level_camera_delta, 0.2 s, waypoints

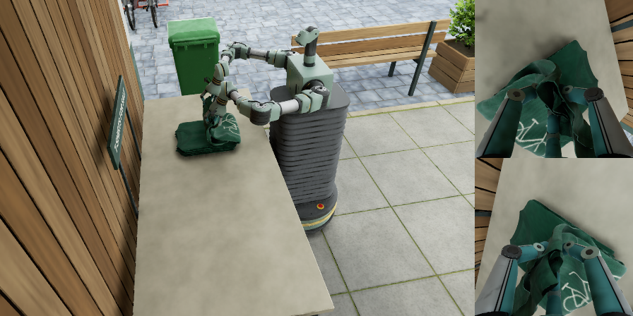R -224 1138 1817, -44 90 -7, 88 44 15, 5, tips 0 -14 143, 7 5 141, -7 5 142. L -188 1137 1602, -43 90 -8, -89 -44 -15, 7, tips 0 12 144, 9 -7 142, -8 -7 142. Base. Camera 2117, -2 65 76, 100 4 0

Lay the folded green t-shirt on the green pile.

R489509498500500500504t500519489i479488484m523486482 L489509498500500500503t500480487i479515483m521515483 B500500500
